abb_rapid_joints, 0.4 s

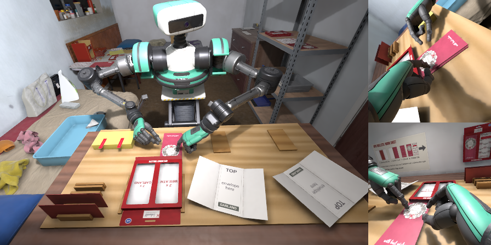R joints 53 78 -70 135 -20 -25 138, 484 -110 48, 33 74 -59, 93 -14 35, 6, tips 15 32 125, 15 62 125, 7 44 74, -10 40 66, -22 39 59. L joints 93 39 -85 92 105 -60 -45, 534 39 28, 7 1 -100, 0 100 1, 0, tips 33 -78 95, 28 -109 122, 5 -40 64, -10 -37 59, -22 -38 54. Torso joints 173. Base. Camera 1010 29 542, -80 -3 -60, 0 100 -5
T_ROB_R: MoveAbsJ [52.9,78.3,-69.8,134.5,-19.8,-25.3,138.4], vmax, fine, tool0;
T_ROB_R: g_MoveTo 5.7;
T_ROB_R: Set_thumb [14.9,32.2,124.6];
T_ROB_R: Set_index [15.5,61.9,125.4];
T_ROB_R: Set_middle [6.6,43.8,73.7];
T_ROB_R: Set_ring [-10.2,39.9,66.0];
T_ROB_R: Set_little [-21.6,39.0,59.2];
T_ROB_L: MoveAbsJ [93.4,39.5,-84.5,92.3,104.6,-59.7,-44.6], vmax, fine, tool0;
T_ROB_L: g_MoveTo 0.0;
T_ROB_L: Set_thumb [32.7,-77.8,94.6];
T_ROB_L: Set_index [28.0,-109.2,121.5];
T_ROB_L: Set_middle [5.3,-40.1,63.9];
T_ROB_L: Set_ring [-10.0,-37.5,58.7];
T_ROB_L: Set_little [-22.2,-37.8,54.1];
Set_torso [172.8];
Set_base [0.0,0.0,0.0];

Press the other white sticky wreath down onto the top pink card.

T_ROB_R: MoveAbsJ [57.0,79.5,-71.5,135.6,-9.9,-26.1,130.9], vmax, fine, tool0;
T_ROB_R: g_MoveTo 12.7;
T_ROB_R: Set_thumb [14.9,26.2,124.6];
T_ROB_R: Set_index [14.5,67.9,125.5];
T_ROB_R: Set_middle [6.6,43.9,73.6];
T_ROB_R: Set_ring [-10.2,39.8,66.0];
T_ROB_R: Set_little [-21.3,39.2,58.5];
T_ROB_L: MoveAbsJ [94.6,38.5,-85.2,92.2,103.1,-60.9,-42.7], vmax, fine, tool0;
T_ROB_L: Set_index [26.9,-96.2,125.5];
T_ROB_L: Set_middle [5.2,-40.1,63.8];
T_ROB_L: Set_ring [-10.0,-37.6,58.6];
T_ROB_L: Set_little [-22.1,-37.9,54.0];
Set_base [0.0,-0.1,0.0];
